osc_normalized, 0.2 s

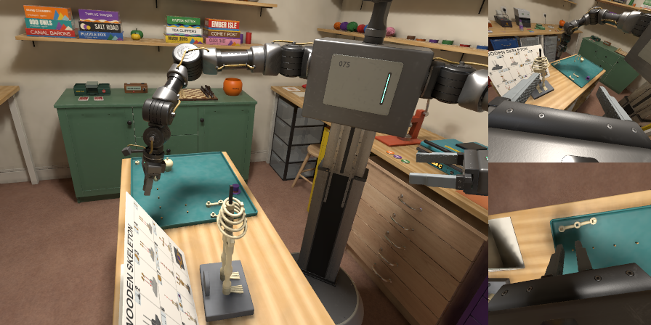R 520 -582 143, 17 -15 -97, -64 -77 1, 22. L 526 182 468, -13 -95 -28, -99 13 0, 110. Base. Camera 1179 77 726, -81 -36 -45, -44 89 8

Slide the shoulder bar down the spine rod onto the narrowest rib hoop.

[-0.071, -0.240, -0.162, 0.025, 0.028, 0.016, 0.60, 0.000, 0.000, 0.000, 0.000, 0.000, 0.000, -1.00, 0.000, 0.000, 0.000]
